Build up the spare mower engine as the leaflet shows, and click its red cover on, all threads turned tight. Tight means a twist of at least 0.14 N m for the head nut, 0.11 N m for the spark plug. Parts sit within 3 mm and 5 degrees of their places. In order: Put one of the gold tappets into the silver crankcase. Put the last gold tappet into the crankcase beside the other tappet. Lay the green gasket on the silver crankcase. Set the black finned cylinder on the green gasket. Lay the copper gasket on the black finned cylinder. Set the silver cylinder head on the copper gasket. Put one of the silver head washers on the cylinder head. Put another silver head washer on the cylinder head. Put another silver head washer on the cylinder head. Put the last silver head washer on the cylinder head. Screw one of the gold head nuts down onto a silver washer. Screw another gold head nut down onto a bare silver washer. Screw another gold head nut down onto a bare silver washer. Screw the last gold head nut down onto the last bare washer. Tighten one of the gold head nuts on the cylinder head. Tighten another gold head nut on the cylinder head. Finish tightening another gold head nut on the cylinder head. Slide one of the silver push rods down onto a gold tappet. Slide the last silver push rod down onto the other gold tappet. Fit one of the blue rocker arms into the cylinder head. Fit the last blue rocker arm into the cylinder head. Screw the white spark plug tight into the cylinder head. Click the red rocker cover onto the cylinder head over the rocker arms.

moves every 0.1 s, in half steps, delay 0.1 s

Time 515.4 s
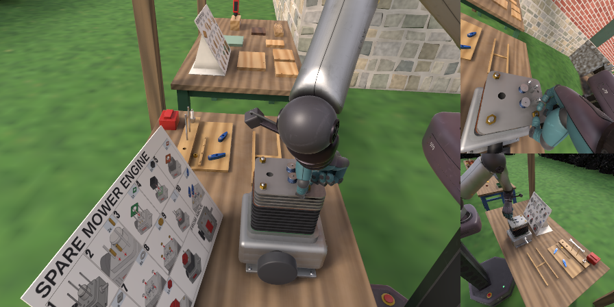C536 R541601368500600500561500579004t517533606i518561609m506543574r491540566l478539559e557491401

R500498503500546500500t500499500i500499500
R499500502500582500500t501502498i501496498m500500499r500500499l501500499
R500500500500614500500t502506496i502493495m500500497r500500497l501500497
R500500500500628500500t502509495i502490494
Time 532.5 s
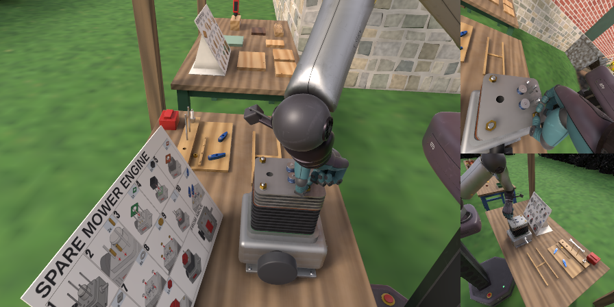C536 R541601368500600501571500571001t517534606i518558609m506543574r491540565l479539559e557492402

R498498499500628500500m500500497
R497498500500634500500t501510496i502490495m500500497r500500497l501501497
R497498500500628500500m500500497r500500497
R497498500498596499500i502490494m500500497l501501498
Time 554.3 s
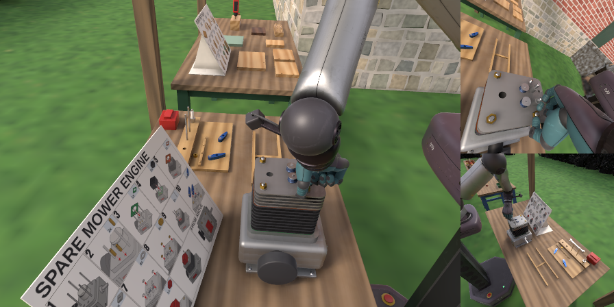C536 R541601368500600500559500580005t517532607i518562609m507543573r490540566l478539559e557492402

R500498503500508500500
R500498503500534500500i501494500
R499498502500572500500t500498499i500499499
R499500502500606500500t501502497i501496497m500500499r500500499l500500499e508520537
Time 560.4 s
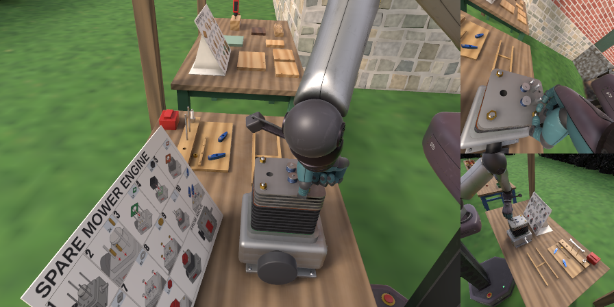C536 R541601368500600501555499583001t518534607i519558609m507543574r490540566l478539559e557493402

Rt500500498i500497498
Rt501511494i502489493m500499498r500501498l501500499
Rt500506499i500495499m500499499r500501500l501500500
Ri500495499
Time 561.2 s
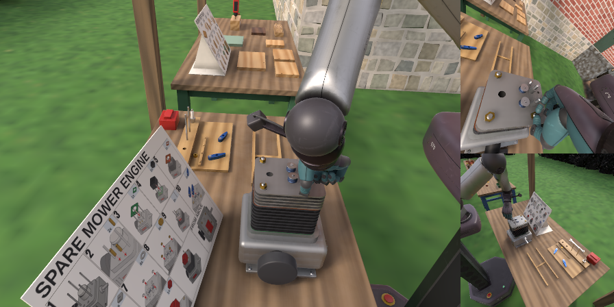C536 R542601368501600501555499583000t517536606i519555609m506544573r490541565l479539559e557492402

R496504502499550502500t504521486i506478483m500500497r500500497l501501498
R494504501499574502500i505478483m500500497l500500498
R494504501499586502500m500500497r500500497l500500498
R494504501499588502500m500500497r499500497l500500498e509520533
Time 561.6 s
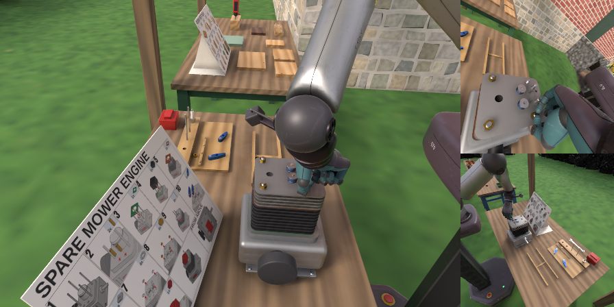C536 R542601368500600501570499572000t516536606i518556609m507544569r490541561l479540555e557493403

R493506503499590502500m500500497l500501498
R493506503499590502500m500500497r500501497l500501498
R495504504500590500500t507521486i504480485m500500497r500501498l500501498
R495504504500588500500m500500497r500501498
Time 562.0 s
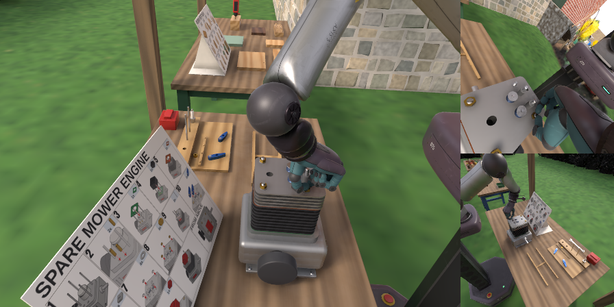C536 R541601368500600501595500533000t513537606i519554608m507544566r490541558l479540553e559495408

R495504504500588500500t509521485m500501498r500501499l500501499
R495504504500572500500
R495504504500548500500
hold
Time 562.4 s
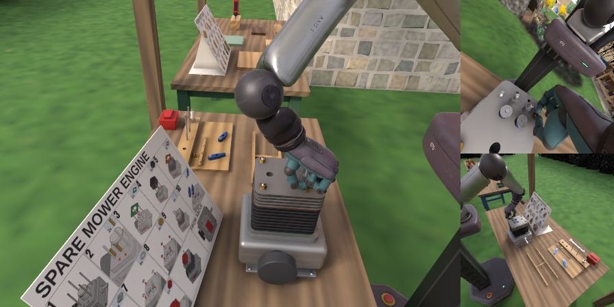C536 R541601367500600501600500493000t512537606i519554608m507545563r490542557l478541551e563495413

hold
hold
hold
hold
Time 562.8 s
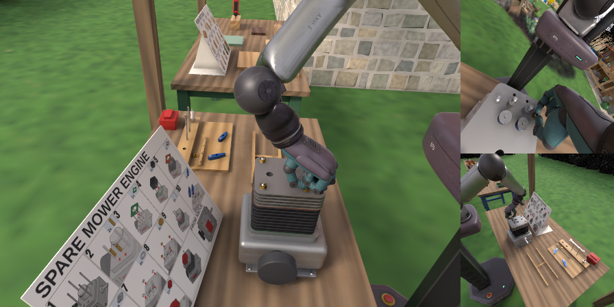C536 R541601367501600501598500479000t512537606i519554608m507545563r490542556l478541551e564495414

hold
Rt510521485i504480486r499501499
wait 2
Rt506512493i502489493
Rt499500500i500499500r501500500
Rt499498500i500502500
Rt500495500i500504500
Rt501492500i499508500m500499503r500499502l500499501
Rt503496500i499508500m500499507r500497503l501497503
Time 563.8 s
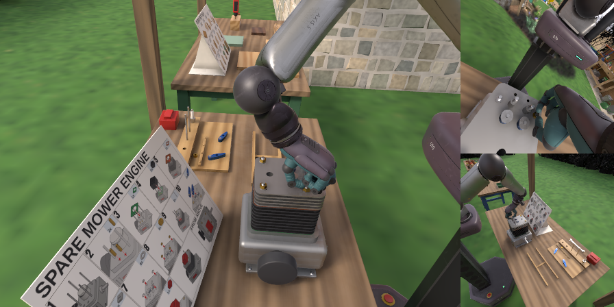C536 R540601368500600501598500479001t512534606i519557607m507545563r491543556l478542551e564495415

Rt504499501i499508501m500498507r499498506l500498505
Ri498506501m500499507r499499504l500499503
R503500500499482502500i499500500m500500505r500500503l500500502
R503500500499448502500t501500500i500498500r500500502l501500502
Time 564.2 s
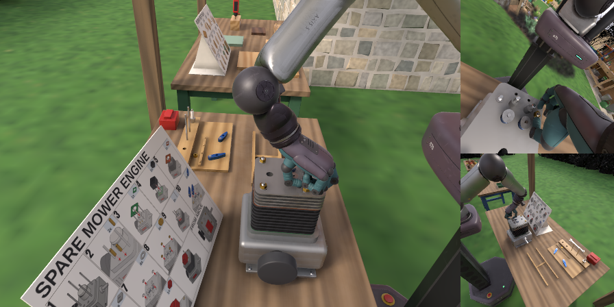C536 R540601368501600501598500478007t516532607i517565608m507543571r490540561l478539555e564495415

R503500500500416500500i500497500r500500502
R503498500500396500500i500498500r500500502
R504498501501388498500r500500502l500500502
R504498501500386500500r500500502
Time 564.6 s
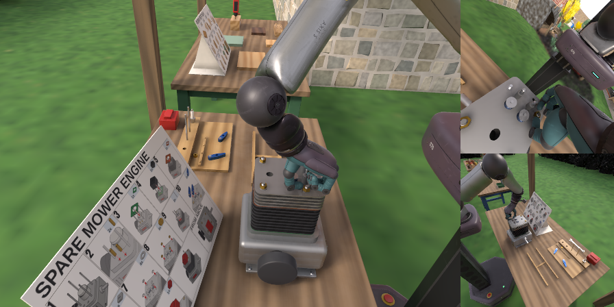C536 R540602368500600500599500514006t517532607i518563608m507544574r490540563l479539557e561496410

R504498501500404500500r500500502l500500502e483494469
R503498500500438500500
hold
Rm500500501
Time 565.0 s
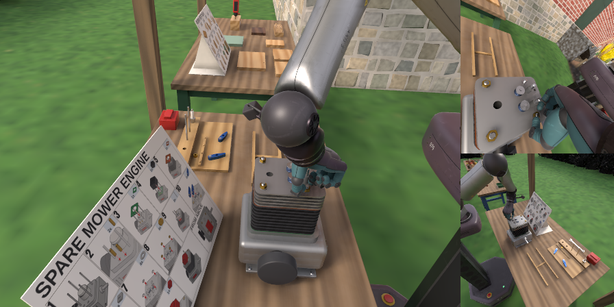C536 R541601368500600500576500565006t517532607i518562608m507544574r490540566l478539559e558494405

hold
hold
R503500500t500505500i500495500
hold
Ri500495500
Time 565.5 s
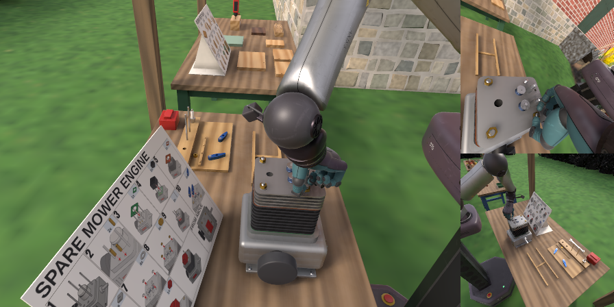C536 R541601368500600500574500567003t517534607i518560608m507543574r490540566l479539560e557494405

R503500500500504500500t501498499i501495500
R503502500500522500500t501502498i501496498
R501502498502544501500t502511493i503489493m500500497r500500498l500500498
R498500499502558501500t502520488i504483487r500500497l501500497
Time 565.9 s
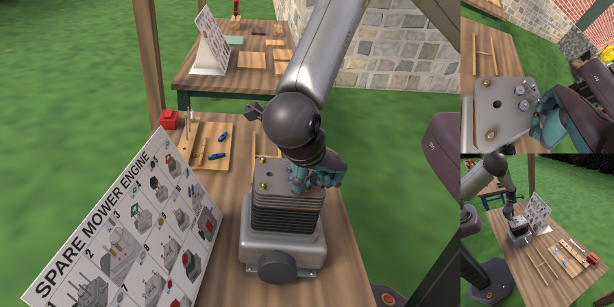C536 R541601368500600500578500562002t518533606i519557608m507544574r490540566l478539560e557494405

R498500499500558500500t502521486i503480485m500500497
R499500502500542500500t503522486i502479485m500500497r500500497l501501497
Rm500500497r500500497
Ri504478484m500500497l501500498
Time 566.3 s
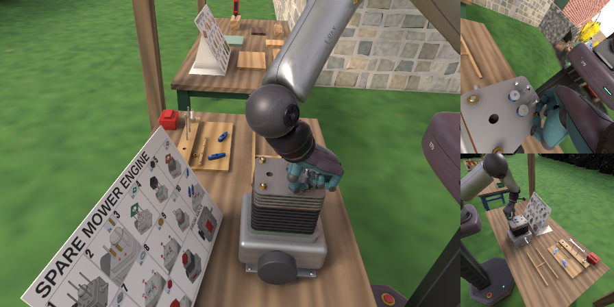C536 R541601368500600501592500538001t516535606i519558609m507544570r490540562l479540556e558495407

Rm500500497r500500497l500500498
hold
Rm500500497r500501497l500500498
hold
Rm500500497l500501498
Rm500501498r499501498
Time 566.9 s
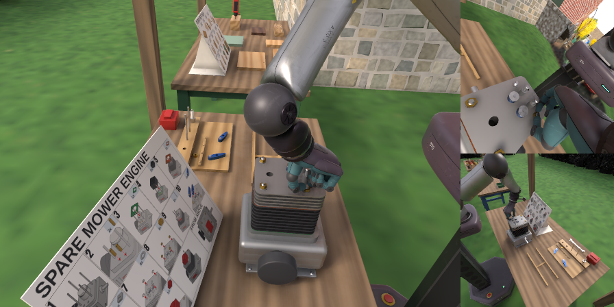C536 R541601368500600501593499536001t516535607i519558609m507544565r490541558l479540553e559495407

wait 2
Rt503512494i502488493
Rt499500500i500499500m500499500r501500501
Rt499498500i499502500
Rt499496500i499504500
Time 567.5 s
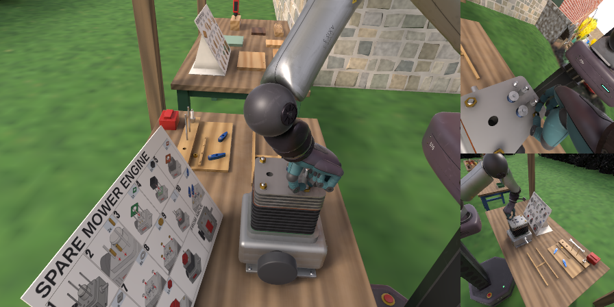C536 R541601368500600501593499536001t516535607i520558609m507545563r490542556l478541551e559495407

Rt500496500i499504500
Rt501498500i500503500m500500501r500499501l500499501
Rt501500500i499501499m500500506r499499504l500500503
Rt501501500m500500508l500499503
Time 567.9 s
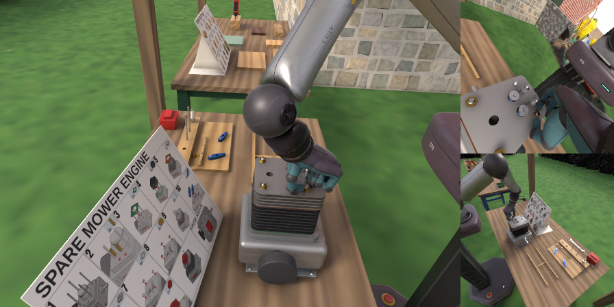C536 R541602368500600501593499536006t516531606i519562609m507544563r491541557l478541551e558495407

Rt501500500m500499507l501499506
Rt501500500m500500505r500500502
Rr500500502
Rm499501502r500500502l500500502
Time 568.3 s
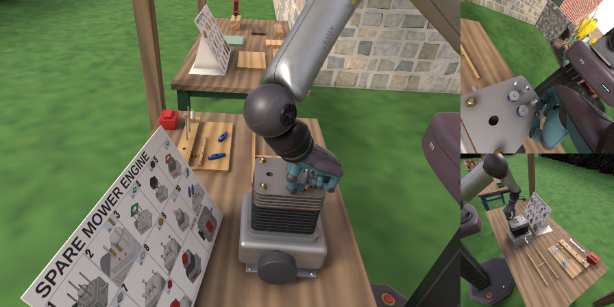C536 R541602368500600501593499536006t517532606i518562608m507543572r490540561l479539557e558495407

Rr500500502
Rr500500502
R503500500500498500500m500500501r500500502
R503500500500478500500r500500502
R503500500500458500500
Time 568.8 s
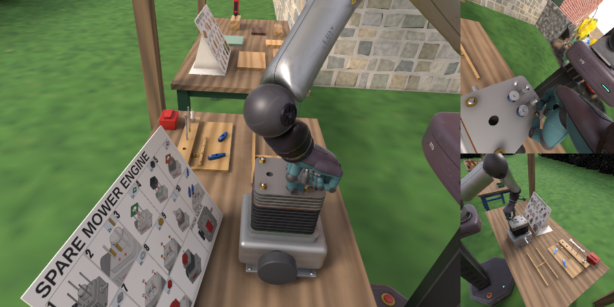C536 R541602368500600501593499537006t517532606i518562608m506543574r490540565l479539559e558495407

R503498500500460500500
R502498501500474500500
hold
hold
